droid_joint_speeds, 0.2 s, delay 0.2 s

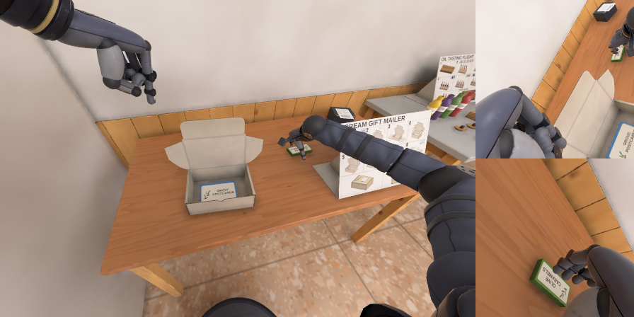R joints 70 52 -75 90 43 -67 32, 646 -346 895, 3 -32 -95, 100 9 0, 83, tips 15 -2 125, 21 96 125, 4 96 125, -12 97 121, -28 97 106. L joints 97 39 -46 112 86 -100 37, 458 111 1240, 9 -6 -99, -82 56 -11, 0, tips 21 -44 81, 18 -48 125, 6 -43 74, -10 -40 66, -22 -39 60. Torso joints 663. Base. Head -8 44. Camera 131 -12 1379, 71 -10 -69, -14 -99 0

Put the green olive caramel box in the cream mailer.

[0.18, -0.39, -0.16, -1.09, 0.10, 0.50, -0.66, 0.13, 0.000, 0.000, 0.000, 0.000, 0.000, 0.000, 0.000, 0.000, 0.000, 0.000, 0.000, 0.000, 0.000, 0.000, 0.000, -0.01, 0.01, 0.00, 0.01, 0.00, 0.01, 0.00, 1.00, 0.000, 0.000, 0.000, 0.000, 0.000, 0.000, 0.000, 0.000, 0.000, 0.000, 0.000, 0.000, 0.000, 0.000, 0.000, 0.004, 0.000, 0.000, 0.00, 0.00, 0.00]
